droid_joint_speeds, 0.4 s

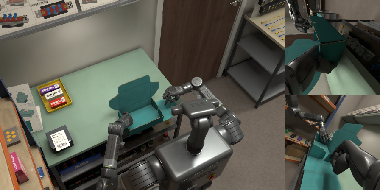R joints 28 36 -17 77 111 -77 -74, 472 -192 933, 5 60 -80, 21 77 60, 0, tips 21 44 80, 17 48 124, 6 44 75, -10 40 66, -22 39 60. L joints 21 24 -31 104 41 -57 -76, 505 91 884, 72 5 -69, 3 99 11, 3, tips 16 -38 124, 22 -57 125, 5 -56 124, -12 -54 121, -27 -55 109. Torso joints 358. Base. Camera -396 459 2360, 54 -30 -78, -47 -88 2

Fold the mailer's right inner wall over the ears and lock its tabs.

[-0.40, 0.18, 0.16, 0.53, -0.26, 0.69, 0.63, 1.00, 0.000, 0.000, 0.000, 0.000, 0.000, 0.000, 0.000, 0.000, 0.000, 0.000, 0.000, 0.000, 0.000, 0.000, 0.000, 0.00, 0.00, 0.00, -0.01, 0.01, 0.01, -0.01, 1.00, 0.000, 0.000, 0.000, 0.000, 0.000, 0.000, 0.000, 0.000, 0.000, 0.000, 0.000, 0.000, 0.000, 0.000, 0.000, 0.000, 0.000, 0.000, 0.000]
